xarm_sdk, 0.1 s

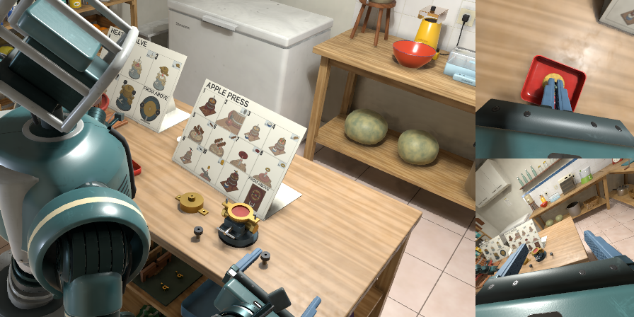R 327 -344 357, 81 56 -18, 50 -82 -28, 110. L 234 526 35, 36 19 -91, 46 -89 0, 4. Base. Camera 3 -795 949, 37 75 -55, 92 -39 8
right.set_servo_cartesian([327.4, -343.6, 356.8, -122.5, -70.7, -24.4])
right.set_gripper_position(850)
left.set_servo_cartesian([233.6, 525.9, 35.0, -179.9, -24.3, 27.3])
left.set_gripper_position(32)
base.move(0.0, 0.0, 0.0)

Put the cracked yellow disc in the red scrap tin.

right.set_servo_cartesian([327.7, -343.3, 357.0, -122.6, -70.6, -24.3])
left.set_servo_cartesian([233.2, 525.6, 32.6, -179.9, -24.3, 27.4])
left.set_gripper_position(248)
base.move(-0.1, -0.1, 0.0)
